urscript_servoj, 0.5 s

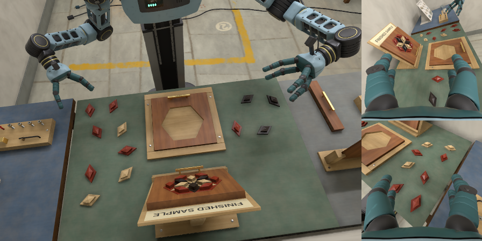R joints -28 7 61 129 79 -91 28, 315 -415 962, 71 35 -61, 50 -86 9, 112, tips 19 -66 131, 19 66 131, -19 66 131, -19 -66 131. L joints 42 50 -20 71 121 -88 -4, 548 274 1096, 17 -92 -34, -94 -5 -34, 112, tips 19 66 131, 19 -66 131, -19 -66 131, -19 66 131. Torso joints 735. Base. Camera 910 -106 1653, -48 8 -87, 23 97 -4
servoj([-0.4863, 0.1238, 1.0659, 2.2582, 1.3753, -1.5843, 0.4896]) # right
rq_move(0) # right
set_thumb([0.019, -0.066, 0.131]) # right
set_index([0.019, 0.066, 0.131]) # right
set_middle([-0.019, 0.066, 0.131]) # right
set_ring([-0.019, -0.066, 0.131]) # right
servoj([0.7395, 0.8797, -0.3434, 1.2440, 2.1133, -1.5380, -0.0694]) # left
rq_move(0) # left
set_thumb([0.019, 0.066, 0.131]) # left
set_index([0.019, -0.066, 0.131]) # left
set_middle([-0.019, -0.066, 0.131]) # left
set_ring([-0.019, 0.066, 0.131]) # left
set_torso([0.735])
set_base([0.000, 0.000, 0.0000])

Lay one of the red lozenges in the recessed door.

servoj([-0.4875, 0.1133, 1.0763, 2.2381, 1.3844, -1.6536, 0.5188]) # right
servoj([0.7390, 0.8792, -0.3435, 1.2434, 2.1130, -1.5377, -0.0703]) # left
set_base([0.000, 0.000, 0.0004])
